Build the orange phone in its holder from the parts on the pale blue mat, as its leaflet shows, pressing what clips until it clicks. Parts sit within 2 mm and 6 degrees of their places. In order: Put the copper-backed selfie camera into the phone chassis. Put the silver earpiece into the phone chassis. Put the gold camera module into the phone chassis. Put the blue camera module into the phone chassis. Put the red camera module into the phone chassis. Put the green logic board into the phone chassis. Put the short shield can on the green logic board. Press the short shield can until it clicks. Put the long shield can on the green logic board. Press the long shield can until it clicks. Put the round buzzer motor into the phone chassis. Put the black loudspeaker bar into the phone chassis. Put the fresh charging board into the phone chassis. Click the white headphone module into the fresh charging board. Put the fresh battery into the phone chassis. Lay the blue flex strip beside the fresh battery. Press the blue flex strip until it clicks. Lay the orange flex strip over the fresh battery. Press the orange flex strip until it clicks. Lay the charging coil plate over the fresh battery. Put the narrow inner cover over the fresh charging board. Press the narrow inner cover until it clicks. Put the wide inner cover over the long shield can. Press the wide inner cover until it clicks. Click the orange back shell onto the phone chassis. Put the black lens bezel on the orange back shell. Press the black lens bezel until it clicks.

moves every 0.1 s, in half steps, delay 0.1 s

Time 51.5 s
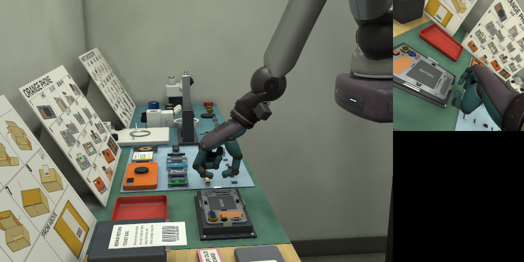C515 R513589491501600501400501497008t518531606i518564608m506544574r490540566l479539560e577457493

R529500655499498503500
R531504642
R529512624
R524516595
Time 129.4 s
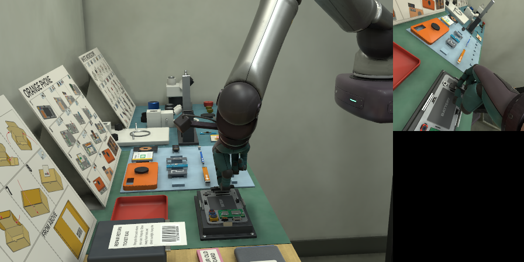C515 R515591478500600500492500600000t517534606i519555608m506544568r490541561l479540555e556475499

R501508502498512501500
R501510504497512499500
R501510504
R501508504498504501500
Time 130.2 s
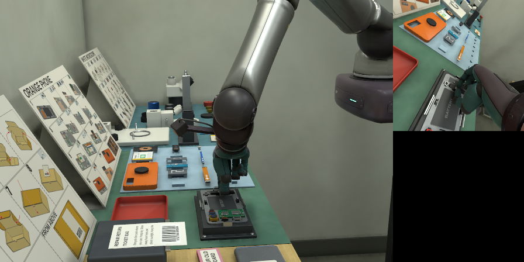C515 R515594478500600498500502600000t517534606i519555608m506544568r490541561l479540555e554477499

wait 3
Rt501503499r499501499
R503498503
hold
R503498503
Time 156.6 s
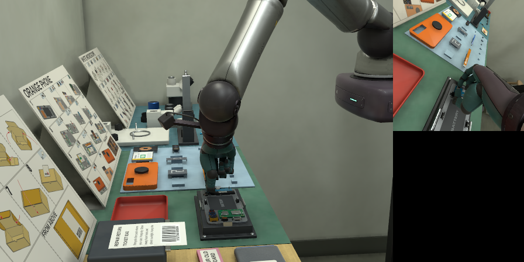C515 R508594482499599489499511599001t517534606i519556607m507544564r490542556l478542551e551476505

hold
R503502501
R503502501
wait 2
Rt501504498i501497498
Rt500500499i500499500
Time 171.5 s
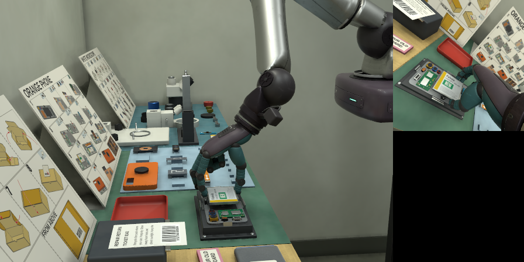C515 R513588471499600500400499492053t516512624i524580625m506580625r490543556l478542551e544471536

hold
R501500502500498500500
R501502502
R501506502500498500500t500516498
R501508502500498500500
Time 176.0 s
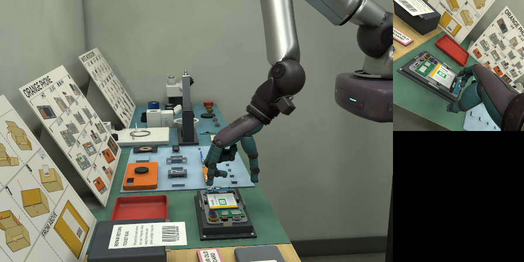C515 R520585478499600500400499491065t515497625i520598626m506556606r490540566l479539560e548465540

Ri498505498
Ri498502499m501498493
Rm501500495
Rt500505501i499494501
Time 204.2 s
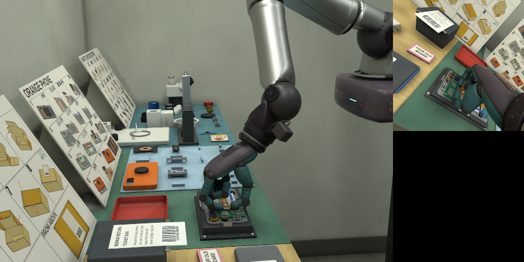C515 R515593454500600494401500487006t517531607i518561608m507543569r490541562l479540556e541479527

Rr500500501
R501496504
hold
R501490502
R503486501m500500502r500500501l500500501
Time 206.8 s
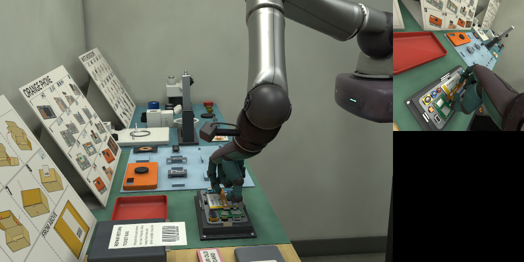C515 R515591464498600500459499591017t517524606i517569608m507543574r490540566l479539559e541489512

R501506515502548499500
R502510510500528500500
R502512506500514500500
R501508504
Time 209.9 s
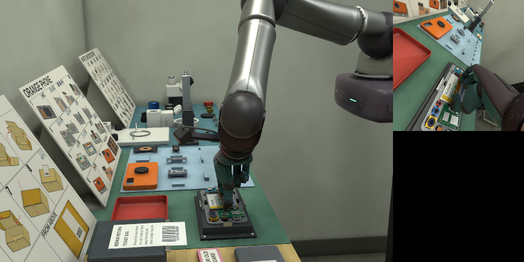C515 R515593467499600502492498600019t517522606i517569607m506544574r491540566l479539559e540495510

Rt500499500
hold
Rt499494500i498509500
R501496504t498489501i498512500
R503492508t498489501i498513500
R502486523t499492501
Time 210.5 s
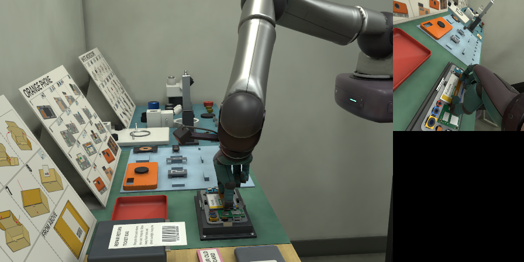C515 R515593467499600502492498600031t516516607i516579608m506544575r491540566l479539559e540495510

R502484540i500499500
R501480568t500501499
R502482591t501504499i501496500
R501486619t501504499i500498500
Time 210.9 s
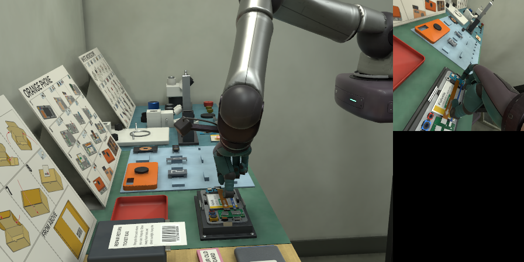C515 R515590475499600502492498600035t515512608i516580608m506544575r491540566l479539559e539491516

R501492636
R499496647499500498500t500501500
R493498650
R480500644e508470604
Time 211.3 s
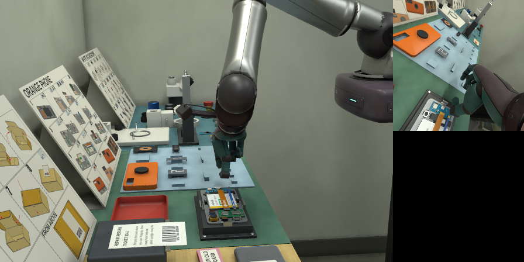C515 R515589499500600501492499600031t516515607i516579608m506544575r491540566l479539559e539482533

R466500638500502500500
R446498631
R430498624
R415498617
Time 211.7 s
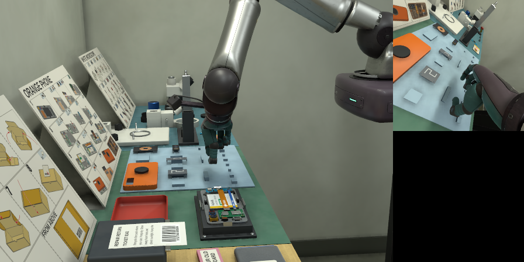C515 R508589523500600501493499600031t516515607i516579608m506544575r491540566l479539559e541477550

R405498614
R401498613
R399498614498500501500
R398498612
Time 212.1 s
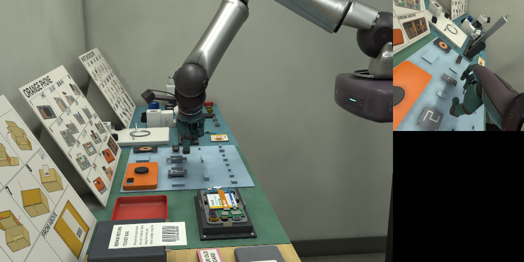C515 R491589543500600501493499600031t516515607i516579608m506544575r491540566l479539559e542478561

R400498611
R403502608
R408504602
R421510587
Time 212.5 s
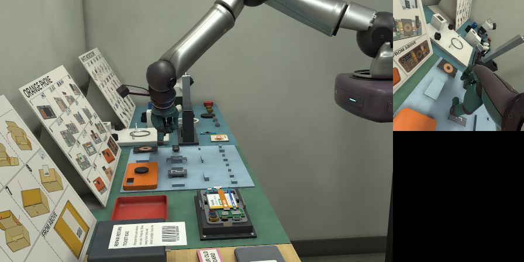C515 R473589563501600500493500600031t516515607i516579608m506544575r491540566l479539559e541484568

R436516570
R458520547
R474522529
R488518513
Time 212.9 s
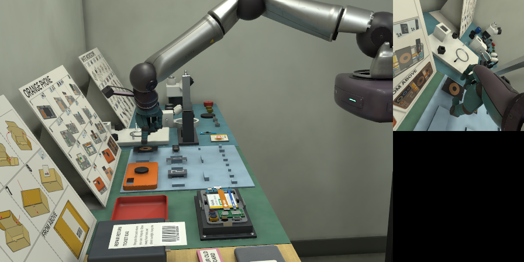C515 R462592575501600500493500600031t516515607i516579608m506544575r491540566l479539559e539493570

R495514504501502502500
R500508500
hold
hold
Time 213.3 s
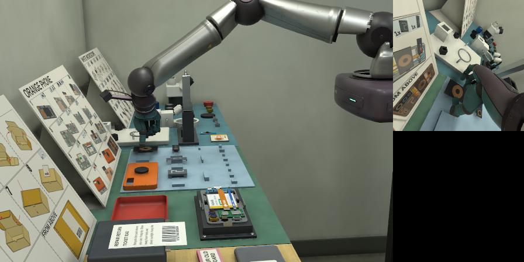C515 R461595576500600500494500600031t516515607i516579608m506544575r491540566l479539559e538497570

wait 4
R501498497
hold
hold
hold
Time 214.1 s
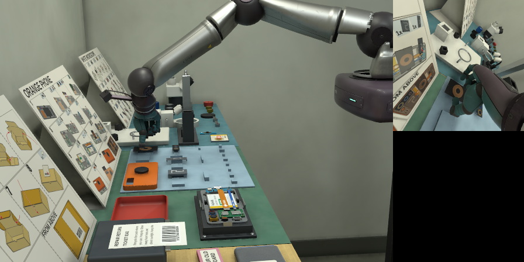C515 R461595576500600500494500600031t516515607i516579608m506544575r491540566l479539559e538497570

hold
R503502501
R502506499
R502512499
R502514499
R502516499
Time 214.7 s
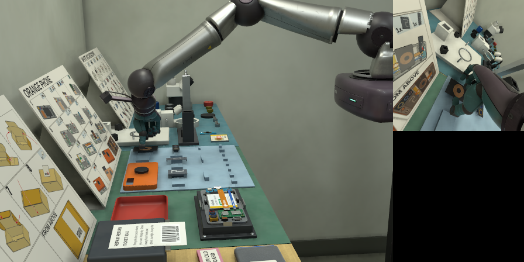C515 R461596575500600500494500600031t516515607i516579608m506544575r491540566l479539559e537497570

R502514499500498500500
R502510499
R503506501
hold
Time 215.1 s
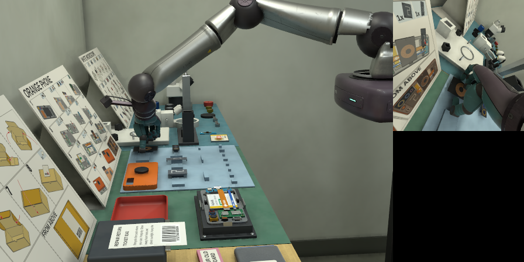C515 R461599575500600500493500600031t516515607i516579608m506544575r491540566l479539559e537499569

hold
hold
Rt501504499i501495500
Rt501505499
hold
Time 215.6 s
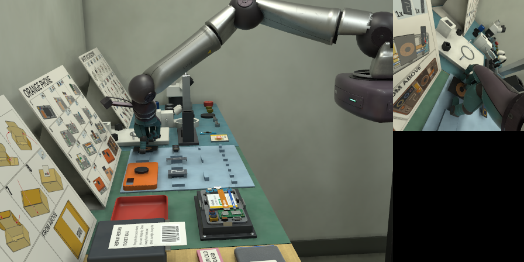C515 R461599575500600500493500600031t516515607i516579608m506544575r491540566l479539559e537500569

Rt501505500i501495500
Rt500501500i500498499m500500499
Rt500502499i500497498m500500497r500500498l500501498
Ri500497499r500500497l501500497
Rt500503499m500500497l501500497
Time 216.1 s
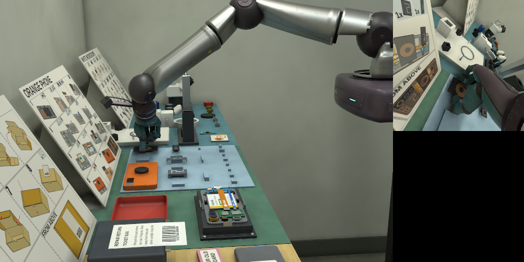C515 R461599575500600500493500600025t516519607i517574607m506544573r491540565l478539559e537499569

Rm500500497r500500497l501500498
R503498501m500500497r500500497l500500498
R503496501m500500497l500501498
R503488501m500500497r499501498
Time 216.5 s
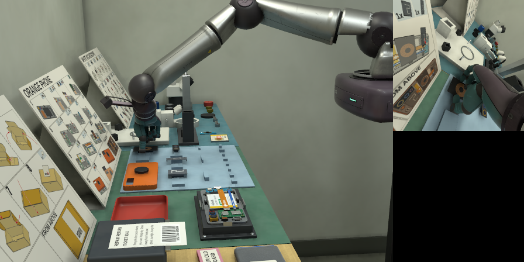C515 R461599575500600500493500600023t516520606i517573607m506544569r491540562l479539556e537499569

R504480499t500503499i500496499l500501499
R507468495
R512462487
R523460475
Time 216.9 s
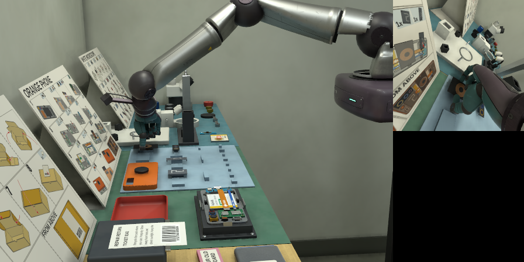C515 R461597575500600500493500600023t516521606i517573608m506544567r490541560l479540554e538497570

R537462456
R556470437
R570478419
R584488403
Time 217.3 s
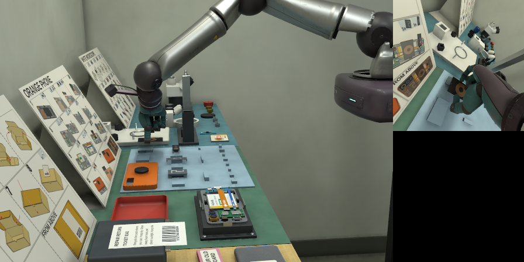C515 R467590568500600500493500600023t516521606i517573608m506544567r490541560l479541554e540489569

R592494391
R599498387
R600498384
R601498386
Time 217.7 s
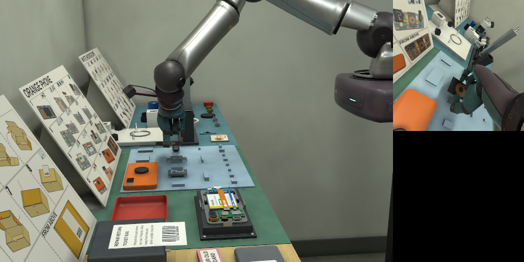C515 R482588550499600500493500600023t516521606i517573608m506544567r490541560l479541554e541481564

R598500385
R593498383
R583500378e489506440
R570498372
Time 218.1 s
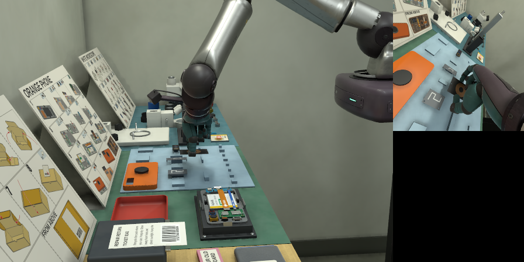C515 R499588529499600500493500600023t516521606i517573608m506544567r490541560l479541554e541477555

R556500369499498498500
R539498362
R527498358
R514500354
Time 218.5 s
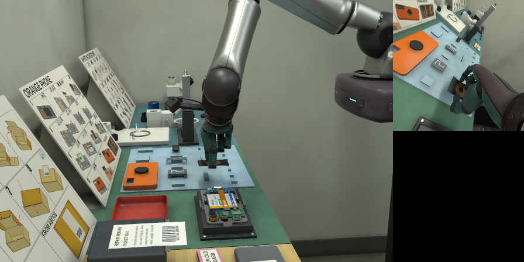C515 R510588506500600500492500600022t516521606i517573608m506544567r490541560l479541554e539480541

R511500355
R507504369
R507506387
R504510413
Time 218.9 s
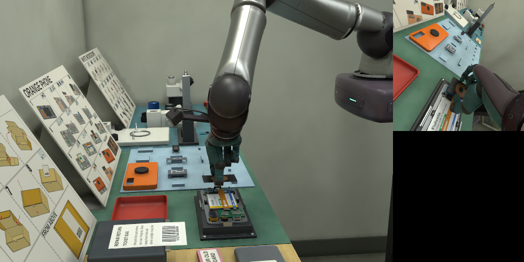C515 R511588483500600500492500600022t516521606i517573608m506544567r490541560l479541554e538488522

R504510437
R503510463
R502508482
hold
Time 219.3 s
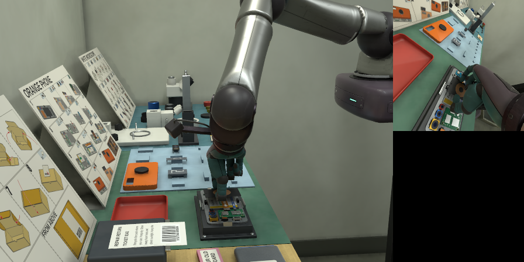C515 R512591466500600500492500600022t516521606i517573608m506544567r490541560l479541554e540495511

R500500500
R503498501498500501500
R503498501
hold
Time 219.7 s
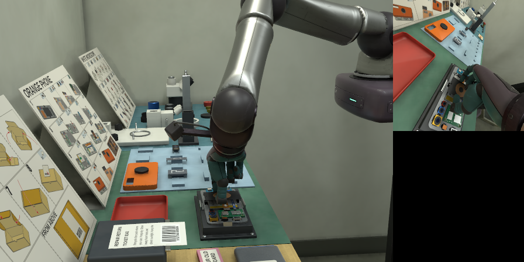C515 R512591465500600500492500600022t516521606i517573608m506544567r490541560l479541554e540495510

hold
hold
hold
R501498504
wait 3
R501500504503500501500
R501502502503502501500
R501506502504502500500
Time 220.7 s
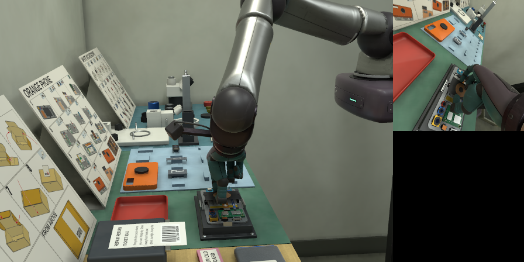C515 R512591466500600500492500600022t516521606i517573608m506544567r490541560l479541554e540495511

R501508502
R503508501502502499500
R501506502
R501504502
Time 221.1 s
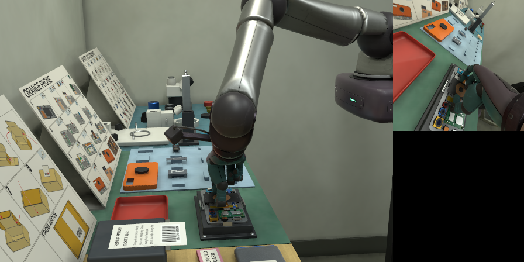C515 R512593466500600502493498600022t516521606i517573608m506544567r490541560l479541554e540497509

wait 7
R503500501
R503498501
hold
hold
R500502500
hold
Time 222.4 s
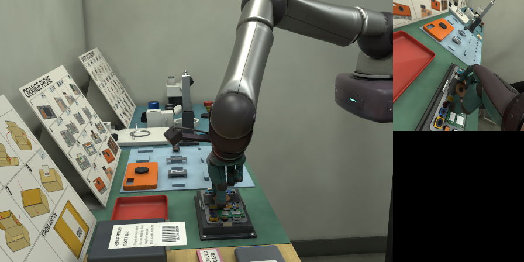C515 R512593466500600502494498600022t516521606i517573607m506544567r490541560l479541554e540497509

R500504500
hold
hold
hold
hold
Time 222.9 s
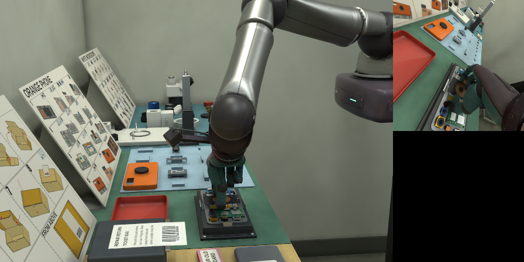C515 R512593465500600502494498600022t516521606i517573607m506544567r490541560l479541554e540498509

hold
Rt500501500i500498499
Rt501500500i500499500
Rt500498500i500502500
Rt498496500i499505500
Rt498495501
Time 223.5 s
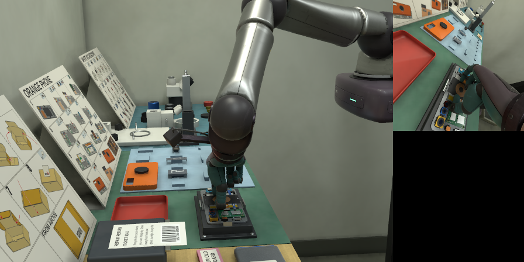C515 R511593465500600502494498600023t516520606i517573607m506544567r490541560l479541554e540498509

R503500503t499496501
Rt501497501i500502500
Rt501497500
R503500501t501497500
R503498501
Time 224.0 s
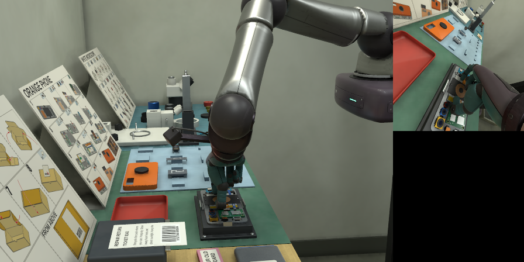C515 R511593466500600502494498600029t515517607i516579607m506544567r490541560l479541554e540498509

R503494501t501496500
R503488501
R503484501
R503482501t500500499m500500503r500500502l500500502
R503486501t500501499m500499505r500500503
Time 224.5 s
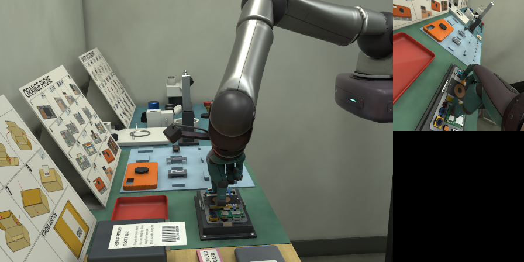C515 R512592466500600502494498600032t516514607i516579607m506544567r490541560l479541554e540497509

Rm500500506r500500504
Rm500500504l500500502
Rm500500503r500500502
Rr500500502l500500502
hold
